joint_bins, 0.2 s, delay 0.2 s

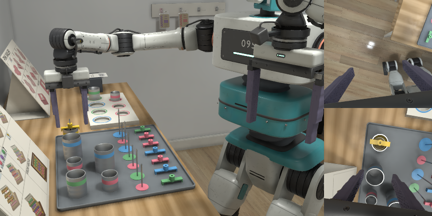R joints 79 51 -67 77 -100 103 -41, 532 -367 922, -1 0 -100, -91 41 1, 74. L joints 110 58 -80 117 -68 108 -116, 362 247 1056, 0 0 -100, 0 -100 0, 128. Torso joints 328. Base. Camera 991 606 1351, -61 -71 -35, -76 65 -1

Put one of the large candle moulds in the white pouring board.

128 127 128 126 128 128 128 147 128 128 128 128 128 128 128 255 128 128 128 128
